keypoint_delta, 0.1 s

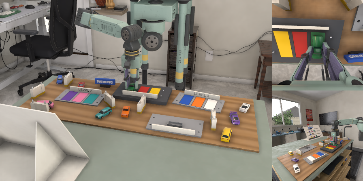R -23 596 1258, 0 100 0, -97 0 26, 28. Base. Camera 646, 0 45 90, 100 1 0

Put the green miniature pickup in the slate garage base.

R500502500510500497490500503 B500500500
